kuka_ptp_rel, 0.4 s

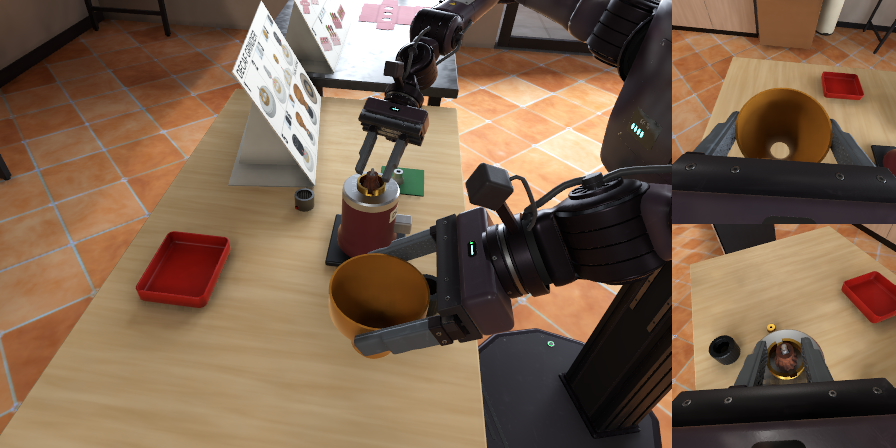R joints 104 74 -111 121 -27 6 -95, 521 -133 174, 47 67 -57, 82 -58 0, 38. L joints 121 70 -108 117 -46 -14 -62, 604 229 284, 79 -24 -56, -29 -96 0, 94. Torso joints 661. Base. Camera 693 513 641, -12 -74 -67, -99 15 2

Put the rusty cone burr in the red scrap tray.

R: GRIP(0.3)
L: GRIP(88.3)
